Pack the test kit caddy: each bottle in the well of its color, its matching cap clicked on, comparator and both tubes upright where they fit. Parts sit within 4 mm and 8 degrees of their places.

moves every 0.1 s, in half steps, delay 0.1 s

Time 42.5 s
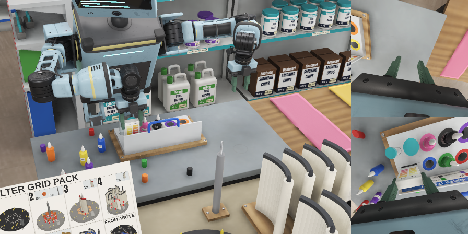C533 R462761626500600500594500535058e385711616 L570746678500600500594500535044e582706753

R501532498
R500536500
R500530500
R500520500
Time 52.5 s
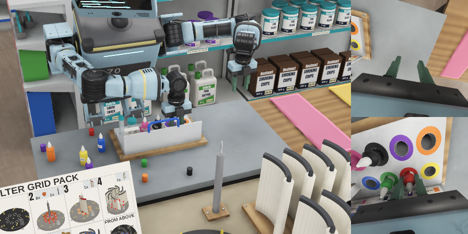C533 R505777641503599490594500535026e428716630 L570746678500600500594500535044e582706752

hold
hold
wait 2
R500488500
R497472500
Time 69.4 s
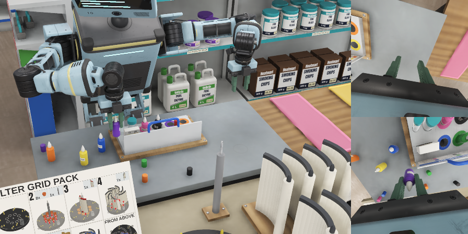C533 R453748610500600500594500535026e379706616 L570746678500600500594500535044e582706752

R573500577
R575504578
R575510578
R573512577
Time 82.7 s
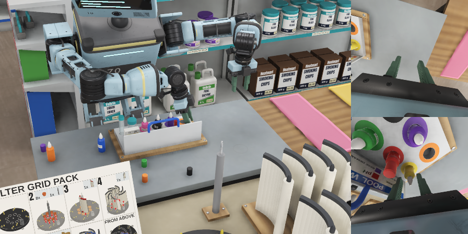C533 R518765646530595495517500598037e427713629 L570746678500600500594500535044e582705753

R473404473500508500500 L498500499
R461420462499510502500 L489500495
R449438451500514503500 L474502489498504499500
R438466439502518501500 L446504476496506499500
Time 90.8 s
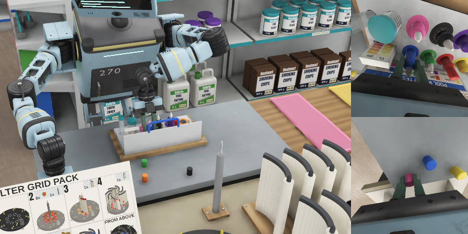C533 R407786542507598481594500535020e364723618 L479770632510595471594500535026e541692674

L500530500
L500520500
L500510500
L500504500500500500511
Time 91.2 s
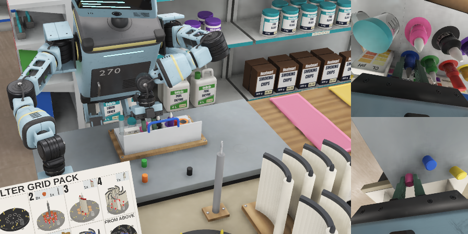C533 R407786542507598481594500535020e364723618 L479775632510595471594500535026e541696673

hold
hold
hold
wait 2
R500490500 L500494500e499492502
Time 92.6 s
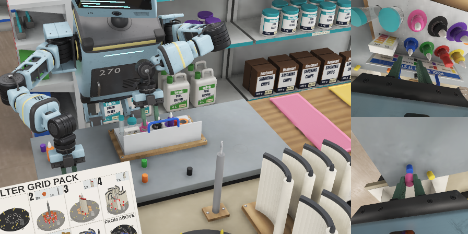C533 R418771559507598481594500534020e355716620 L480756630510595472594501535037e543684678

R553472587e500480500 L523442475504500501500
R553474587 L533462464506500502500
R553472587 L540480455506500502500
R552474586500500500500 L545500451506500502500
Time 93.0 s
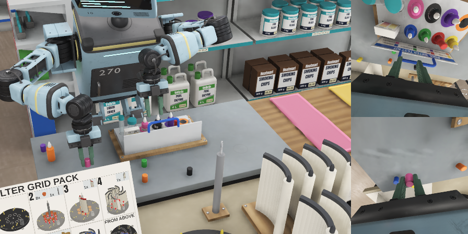C533 R430765578507598481594500534020e356712620 L486745624509596475594500534037e545683680

R553472587 L546512449506500502500
R553472584 L545526451506498502500
R553472584 L544536453504498501500
R552474586 L541542456504500501500e496530485
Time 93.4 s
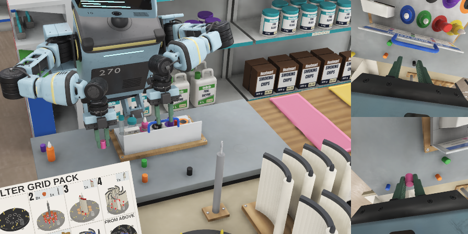C533 R442759597507598481594500534020e362709618 L495748613508598480594500535037e545689678

R553478587500498500500e552476493 L540544455505500503500e495528487
R553488587 L540546455505500503500
R555498588 L540548457504500501500
R555504588 L540548457504500501500
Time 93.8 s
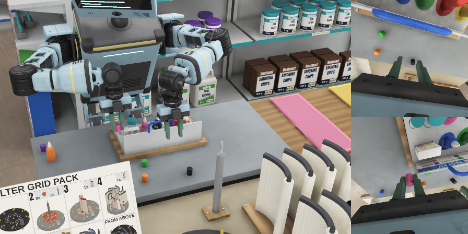C533 R453755616507598480594500535020e375705617 L504758603505599484594500535037e544697674

R554508590 L540548455504500501500
R554508590 L539546456504500501500
R554508590 L536544460504500501500
R549510579 L532538466503500502500
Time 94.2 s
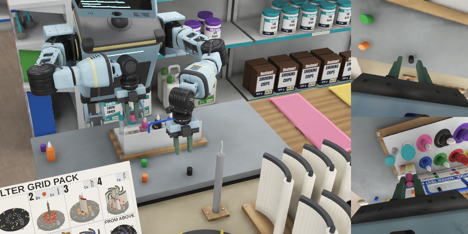C533 R464756633507598481594500535020e388705617 L511767594505599488594500535037e540704671

R541514566 L524532473503500502500
R525512540 L514522483
R512510518 L506512492
hold
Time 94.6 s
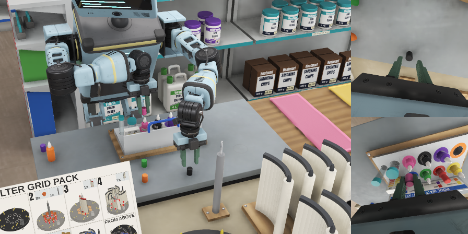C533 R473759647507598481594500535020e403705619 L517775588503600491594500535037e535711667

hold
R500500500
L500500500
hold
hold
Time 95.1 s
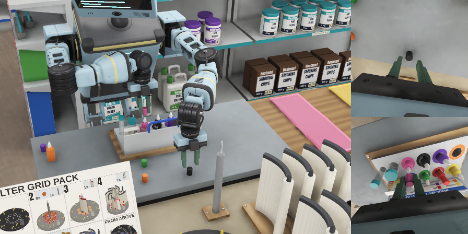C533 R473759648507598481594500535020e403706619 L517775588503599490594500535037e535711667

R500502500500500500490
R499508502 L500502500
R499520502 L500504500
R500528500 L500506500
R500530500 L498508499
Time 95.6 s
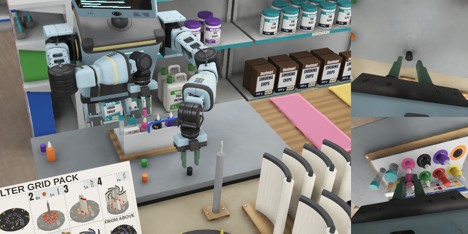C533 R473762648507598481594500535020e403708619 L517775588503599490594500535037e535711667

R500530500 L498512499
R500528500 L500514500
R500524500 L500514500
R500522500 L500516497
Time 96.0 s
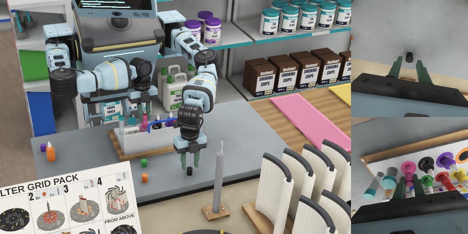C533 R473769648507598481594500535020e403711619 L517778587503599490594500535037e534713667

R500526500 L500516497
R500532500e503510500 L501518498e496500499
R500534500 L501518498e495500497
R500536500 L501514498e498506499
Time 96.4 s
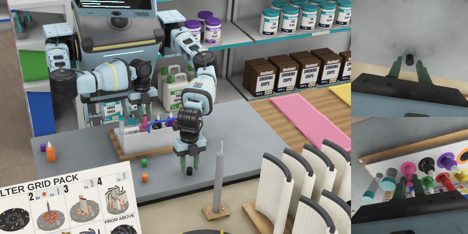C533 R473769648508598480594499535020e403710619 L517781587504599490594500535037e533714666

R500534500 L501514498
R500520500 L502510497
R500506500503500502504 L502506497500500500487
R499494502 L501504498
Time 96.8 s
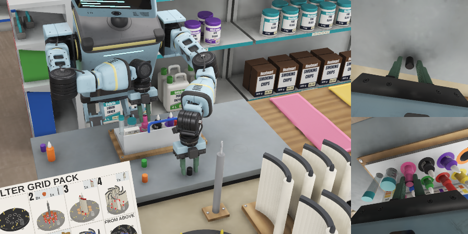C533 R473769648508598480594500535020e403710619 L517783587503599490594500535037e533715666

R499484502 L500500500500500500462
R500482500
R500492500
hold
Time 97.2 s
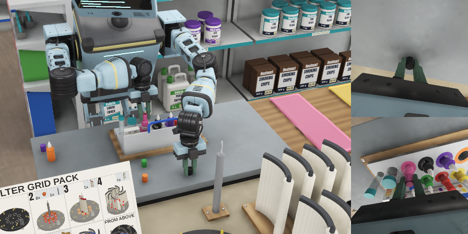C533 R473767648507598481594500535020e403709619 L517784587503599490594500535019e533716666

hold
hold
R500508500 L500502500500500500504
R503516500500500500511
R503514500
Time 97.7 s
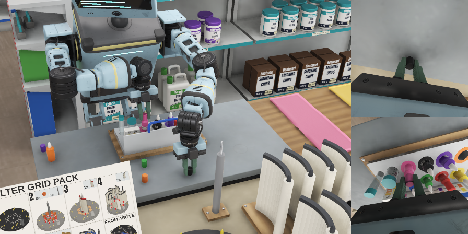C533 R473767648507598481594500535020e403709619 L517784587503599490594500535019e533716666

R500506500
hold
hold
hold
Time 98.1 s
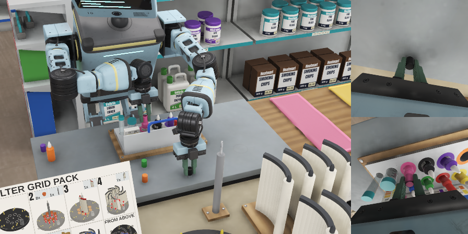C533 R473769648507598481594500535025e403710619 L517784587503599490594500535019e533716666

hold
hold
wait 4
R500498500500500500507
R500490500
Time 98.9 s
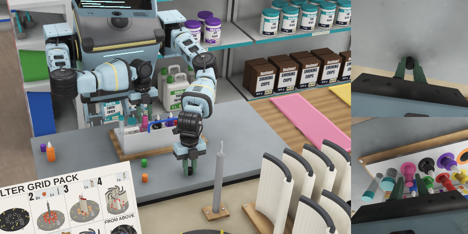C533 R473769648507598481594500535038e403710619 L517784587503599490594500535019e533716666

R498476499
R496454492
R491440479
R479452451503500502500
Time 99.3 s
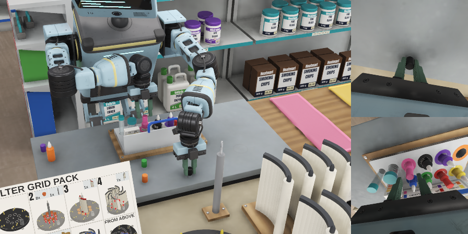C533 R473762647507598481594500535038e402707619 L517784587503599490594500535019e533716666

R469472426 L500498500
R462484412506500502500 L500490500
R459488407506500502500 L498476503
R456492407505500503500 L493454517
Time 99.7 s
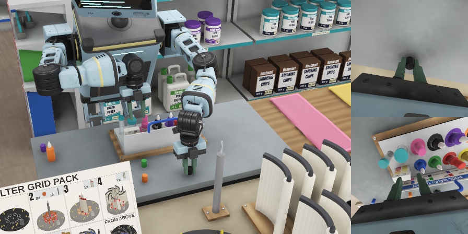C533 R466755630506599485594500535038e390705617 L517782587503599490594500535019e533715666

R456494410505500503500 L484436533
R456496410503500502500 L476424551e544438529
R453500410504500501500 L469426564
R451506411506500502500 L466426572
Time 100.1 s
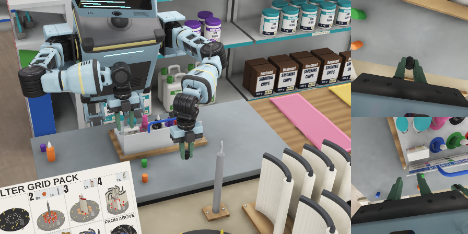C533 R456754611505599488594500535038e378706616 L513768596504599490594500535019e540706671

R449514412505500503500 L462426574
R450522418503500502500e469508502 L462424574e527448534
R448530418503500502500e472510502 L462426574e523446536
R446534420504500501500e478514504 L461440578e521454537
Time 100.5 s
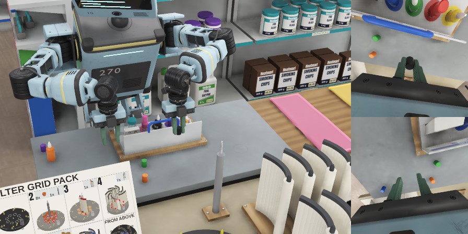C533 R444758592503600492594500535038e369709617 L505752612504599490594500535019e548694678

R446536420504500501500 L458458583502500501500e518462533
R444536421503500502500 L455482591
R444536423503500502500 L454506592
R443534425504500501500 L454530592
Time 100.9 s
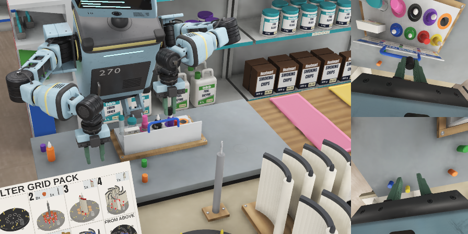C533 R430767572502600496594500535038e365713617 L495746633504599490594500535019e554685687

R442534427506500502500 L456544586e504498505
R447534430 L460550580
R456534441503500502500 L467546567
R471528462 L480534542
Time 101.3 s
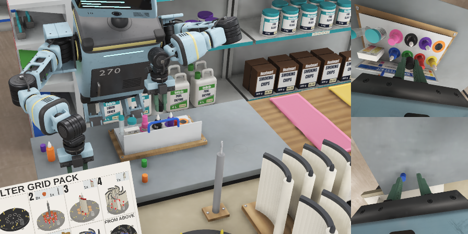C533 R418774557500600500594500535038e369717617 L487756651504599490594500535019e554686687

R487516481 L490520517
R495508494 L495508507
L499502502
hold
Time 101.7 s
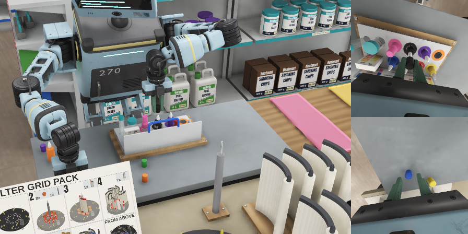C533 R416777555500600500594500535038e370718617 L486758653504599490594500535019e554687686

hold
hold
L501502498500500500490
R500500500 L501506498
R500504500 L502516501
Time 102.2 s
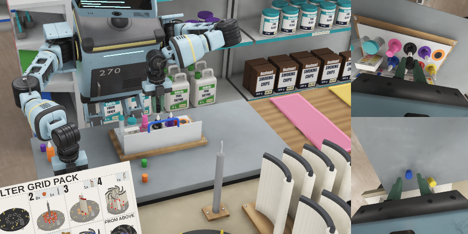C533 R416776555500600500594500535038e370718617 L486759653504599490594500535019e554687686

R501506498 L502526501
R500510497 L500530500
R498512499 L498530499
R498514499 L500528500
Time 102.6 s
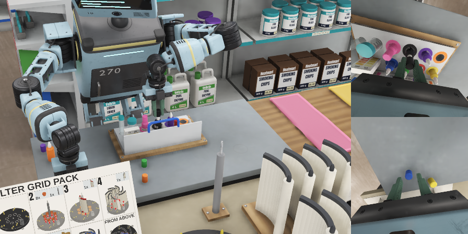C533 R416778555500600500594500535038e370718617 L486764653504599491594500535019e554690685

R498514499 L500526500e499510494
R500516500 L500524500e496504495
R500516500 L500524500e499512494
R500518497 L502530501e503518495
